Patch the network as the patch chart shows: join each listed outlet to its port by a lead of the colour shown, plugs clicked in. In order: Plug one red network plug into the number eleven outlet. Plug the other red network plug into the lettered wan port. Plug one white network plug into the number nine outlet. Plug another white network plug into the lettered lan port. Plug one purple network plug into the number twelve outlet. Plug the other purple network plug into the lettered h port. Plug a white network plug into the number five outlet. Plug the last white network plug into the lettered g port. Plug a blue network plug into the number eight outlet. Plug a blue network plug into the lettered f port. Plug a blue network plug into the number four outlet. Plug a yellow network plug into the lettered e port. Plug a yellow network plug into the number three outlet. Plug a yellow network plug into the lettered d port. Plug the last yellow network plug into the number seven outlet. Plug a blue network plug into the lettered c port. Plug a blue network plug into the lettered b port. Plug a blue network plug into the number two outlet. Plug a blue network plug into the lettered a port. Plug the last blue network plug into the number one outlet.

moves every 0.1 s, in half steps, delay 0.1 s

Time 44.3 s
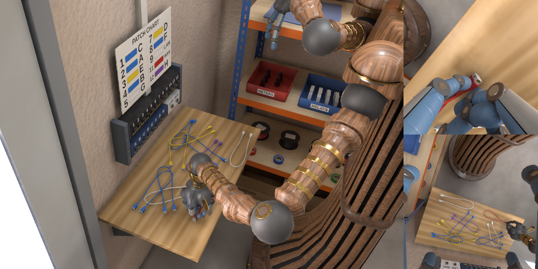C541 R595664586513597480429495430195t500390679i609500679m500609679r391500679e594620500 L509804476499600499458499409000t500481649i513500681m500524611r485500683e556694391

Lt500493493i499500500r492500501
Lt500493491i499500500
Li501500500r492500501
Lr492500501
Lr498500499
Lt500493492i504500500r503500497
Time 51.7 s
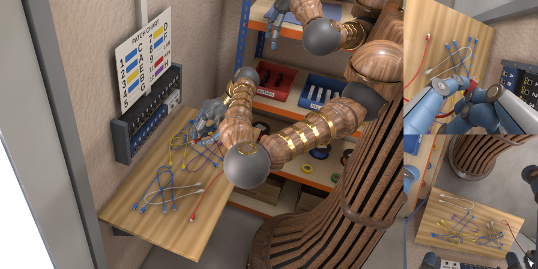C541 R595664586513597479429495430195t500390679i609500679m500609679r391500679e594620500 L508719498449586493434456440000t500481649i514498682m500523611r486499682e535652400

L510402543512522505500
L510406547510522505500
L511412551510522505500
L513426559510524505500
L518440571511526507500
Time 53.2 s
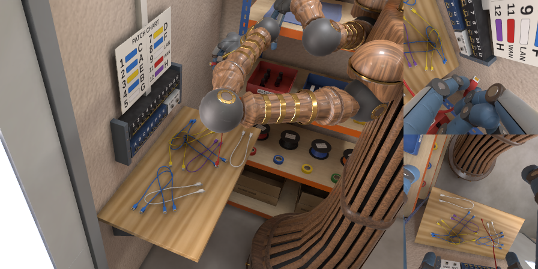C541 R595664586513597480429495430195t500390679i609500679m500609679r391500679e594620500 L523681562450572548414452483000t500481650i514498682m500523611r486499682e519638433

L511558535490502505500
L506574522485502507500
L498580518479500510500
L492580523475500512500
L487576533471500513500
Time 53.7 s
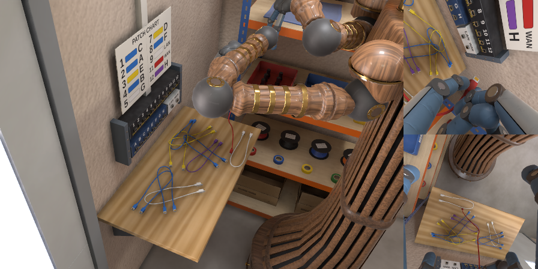C541 R595664586513597480429495430195t500390679i609500679m500609679r391500679e594620500 L524698572447574541417445491000t500481649i514498682m500523611r486499682e515641451

L480570544469500513500
L470564549469500513500
L462560548471500513500e507502598
L454556544475500510500e510504585
L445552541479500510500
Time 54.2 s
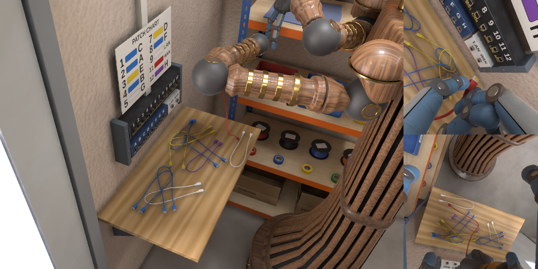C541 R595664586513597480429495430195t500390679i609500679m500609679r391500679e594620500 L515718582438576519424436509000t500481650i514498682m500523611r486499682e514642479

L443544533483500508500
L442534529488500505500
L444524525
L450516523500500502500
L459508518
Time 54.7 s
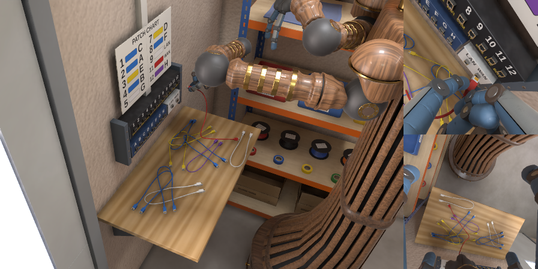C541 R595665586513597480429495430195t500390679i609500679m500609679r391500679e594620499 L499730591433574508428433518000t500481649i514498682m500523611r486499682e516646492

L471502515
L481500510e500500502
L489500507
L494498505
hold
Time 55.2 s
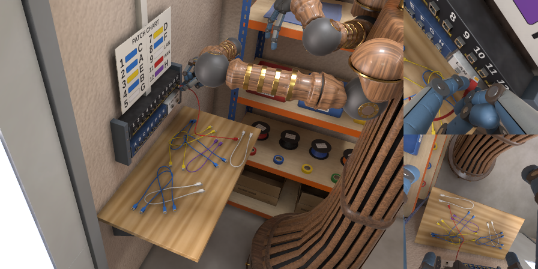C541 R595664586513597479429495430195t500390679i609500679m500609679r391500679e594619499 L491732595433574508428433518000t500481650i514498682m500523611r486499682e516647493

hold
hold
L498498502500502498500
L494496505500502496500
L494496505500500496500
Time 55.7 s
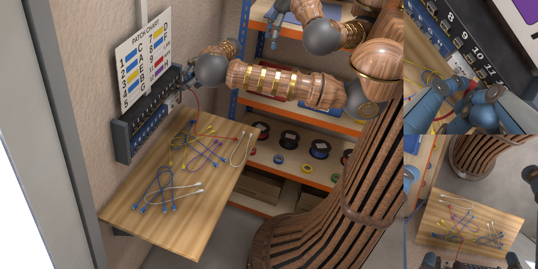C541 R595664586513597479429495430195t500390679i609500679m500609679r391500679e594620499 L490732595433574508428433518000t500481649i514498682m500523611r486499682e516647493

L494496503
L498498502
hold
hold
hold
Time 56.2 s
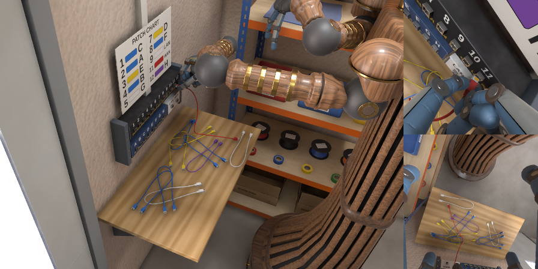C541 R595664586513597479429495430195t500390679i609500679m500609679r391500679e594620499 L488732596435575508427435518000t500481650i514498682m500523611r486499682e516647492

hold
L502500502498504500500
L500500502498506500500
L498500500500504500500
L500498500
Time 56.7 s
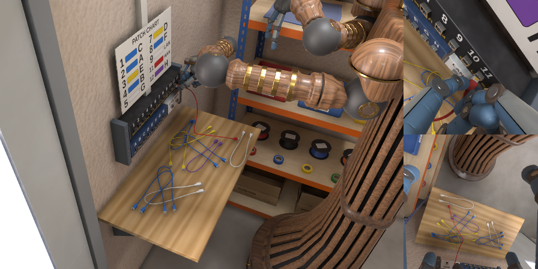C541 R595664586513597479429495430195t500390679i609500679m500609679r391500679e594620499 L488732596435575509427435521000t500481649i514498682m500523611r486499682e516647492

L502498502
L505498506
L505498506
L505498506
L502498504500506500500
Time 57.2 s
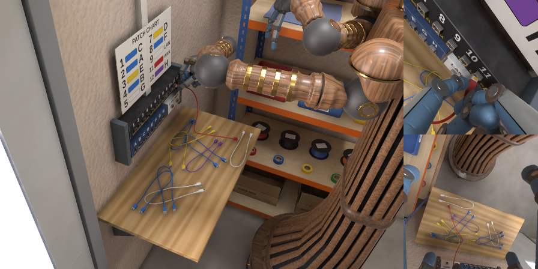C541 R595664586513597479429495430195t500390679i609500679m500609679r391500679e594620499 L488732597435576510427435521000t500481650i514497682m500523611r486500682e516647492

L500498500500512500500
L497498494500516500500
L493498493500520500500
L491498493500524500500
L491500493500524500500
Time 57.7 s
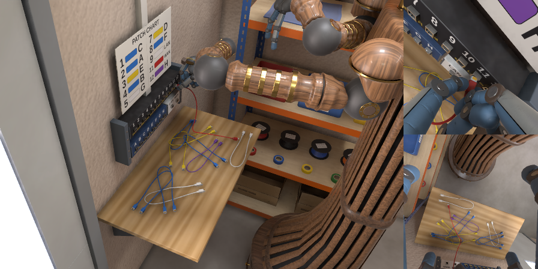C541 R595664586513597479429495430195t500390679i609500679m500609679r391500679e594620499 L487732596437576516429435528000t500481649i514495681m500523611r486500682e515646487

L494500497502514500500
hold
hold
hold
hold
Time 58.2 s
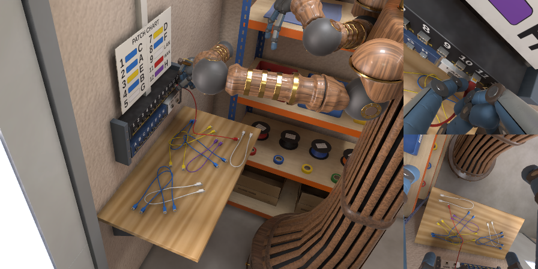C541 R595664586513597479429495430195t500390679i609500679m500609679r391500679e594620499 L487731596440576525433435537000t500481650i513494681m500524610r486498682e514645481

hold
L496500500
L494500501
L492500503
L488498503
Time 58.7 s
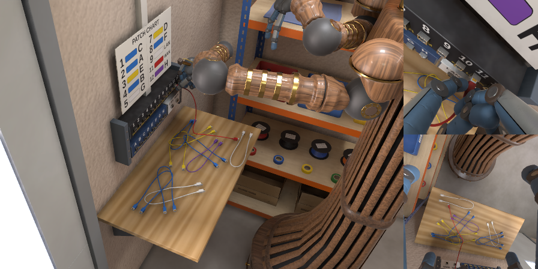C541 R595664586513597479429495430195t500390679i609500679m500609679r391500679e594620499 L486731596440576525433435537000t500481649i513494681m500523611r486498682e514645481

L488498503
hold
L494502501
L498504498
L502504496
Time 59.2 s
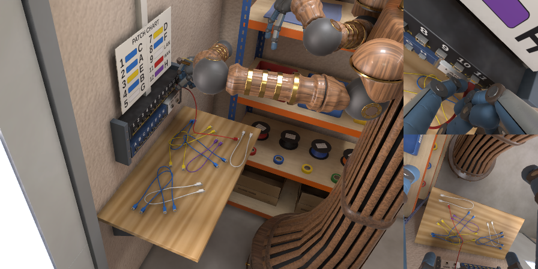C541 R595664586513597480429495430195t500390679i609500679m500609679r391500679e594620500 L486731596440576525433435537000t500481650i513492681m500524610r486496682e514645481

hold
hold
hold
hold
Lt500493490i504500501r492503501
Li506500501r492505501
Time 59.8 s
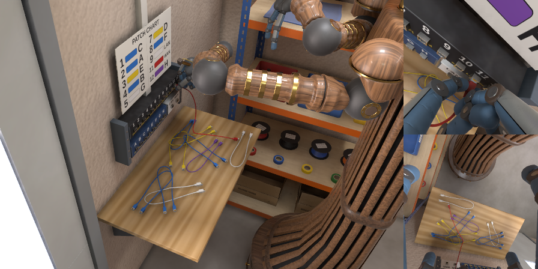C541 R595664586513597479429495430195t500390679i609500679m500609679r391500679e594620499 L486731596440576525434435537000t500481649i513495681m500523611r486498682e514645481

Lt500493491i508500501r492506501
L502500502i506501500r492503500
Li502503499r495499500
Lt500493493i500504498r500497498
Lt500493493r504497497
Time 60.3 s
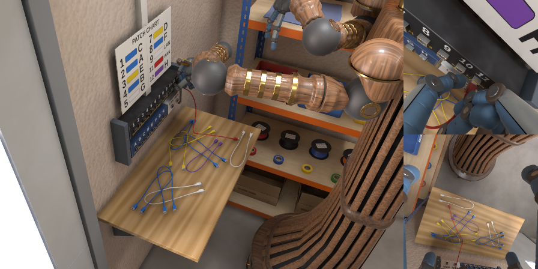C541 R594664586513597479429495430195t500390679i609500679m500609679r391500679e594620499 L485732595439576525433435537000t500481649i520496681m500524610r475503682e514645481

Lt500493494i500502499r505498497
Li500501499
hold
Lt500493490
hold
Lt500493490
L506500499500498498500i501501500e500498502
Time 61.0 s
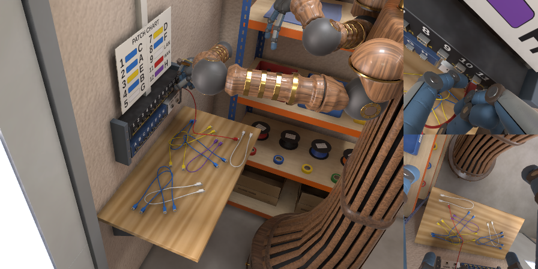C541 R595664586513597479429495430195t500390679i609500679m500609679r391500679e594620499 L486732595439576525434435537000t500481649i519499679m500523610r480500679e514645481

L510500499499496494500t500493492e500500502
L514502499499496490500t500493493e500504500
L516504499501494486500t500493493e500506498
L514502501501494488500t500493493
L512500501501496492500
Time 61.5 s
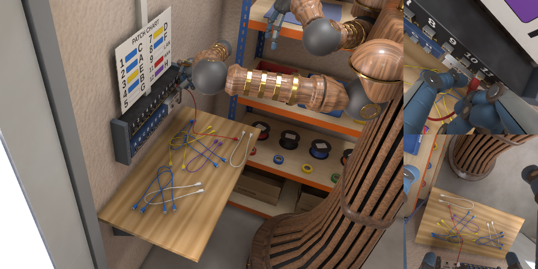C541 R595665586513597480429495430195t500390679i609500679m500609679r391500679e594620499 L488733595444580523428440534000t500481650i520500679m500524610r480500679e514645481

Lt500493490
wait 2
Lt500493491
Lt500493492i492500499r508500499
Lr509500498
Lt500493493i491500498r510500497
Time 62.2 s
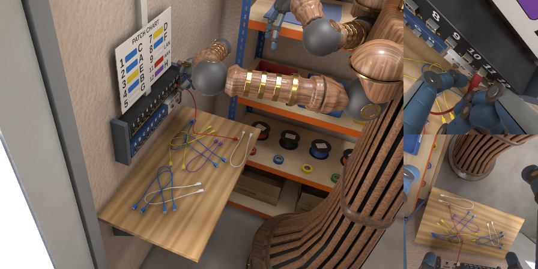C541 R595664586513597479429495430195t500390679i609500679m500609679r391500679e594620499 L489733595447582522425442532000t500481648i519500679m500524610r481500679e514646480

Lt500493493i489500496r512500495
Lt500493493i488500495r512500495
Li488500494
Lt500493490i488500494r513500493
Lr516500491
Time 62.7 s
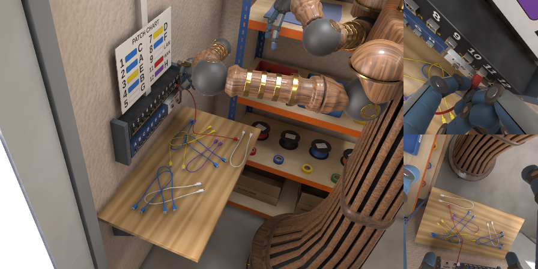C541 R595664586513597480429495430195t500390679i609500679m500609679r391500679e594620499 L489733595447582522425442532000t500481650i512500679m500523610r489500678e514645480

Lr516500490
hold
hold
L502498502
L498496502
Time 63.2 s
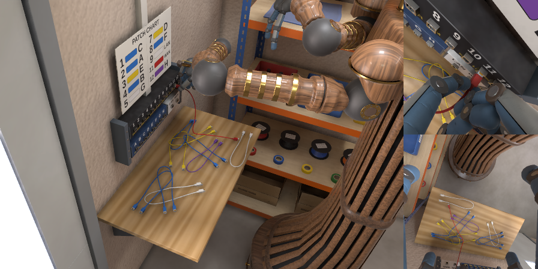C541 R595664586513597480429495430195t500390679i609500679m500609679r391500679e594620499 L489733595447582522425442532000t500481648i513500679m500524610r490500678e514645480

L496496502
L492496505
L491496507500500500500
L489496507
L485496507
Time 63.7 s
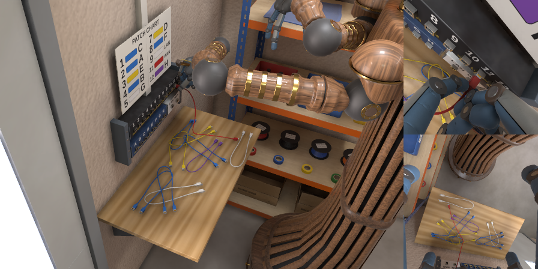C541 R595664586513597480429495430195t500390679i609500679m500609679r391500679e594620499 L488732595447582522425443532000t500481648i513495679m500524610r491496677e514645481

L485498507t500493491r511508493
L485498507r515512490
L485498507t500493492r516512490
hold
Lt500493493
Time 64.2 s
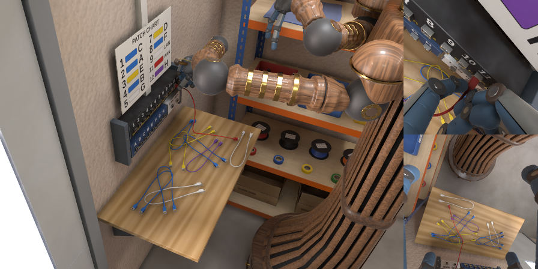C541 R595664586513597480429495430195t500390679i609500679m500609679r391500679e594620500 L487732596448582522424443533000t500481648i513493679m500524610r491495677e514645481

Lt500493493
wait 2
L490500503
L494500503
L500500498
L506500495
L508500495
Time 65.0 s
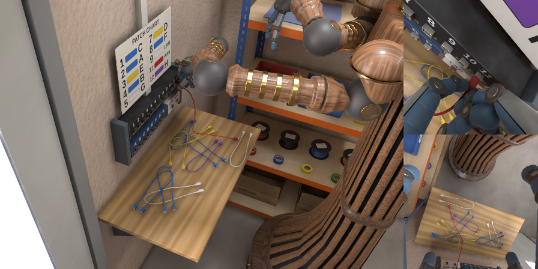C541 R595664586513597480429495430195t500390679i609500679m500609679r391500679e594620500 L487732595448582522424443533000t500481649i513496679m500523610r491497677e514646481

L508498495
Lr511499493
Lt500493492r516497490
Lt500493493r516495489
Lr516495490
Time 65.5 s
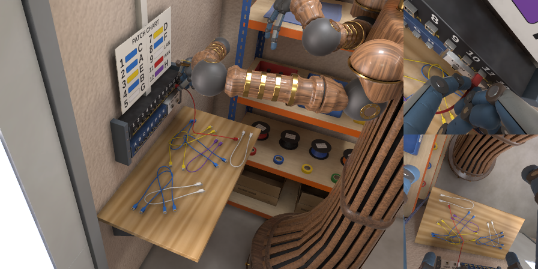C541 R594664586513597479429495430195t500390679i609500679m500609679r391500679e594620500 L488733595447582522425443532000t500481650i513500679m500524610r490501678e514646480

Lt500493490i507500501r493497501
Lt500493491i508501501
Lt500493491r492499501
Lt500493491i506501500r492502500
Lt500493491i501500499r494502500
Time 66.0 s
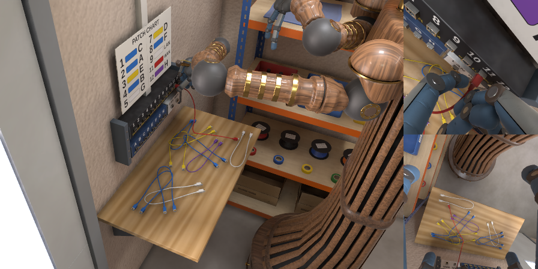C541 R595664586513597479429495430195t500390679i609500679m500609679r391500679e594620499 L488732594447582522425443532000t500480649i519500680m500523610r484498678e514646480

Lt500493492r497502500
Lt500494493
Lr501500501
Lt500493494
Lt500493493
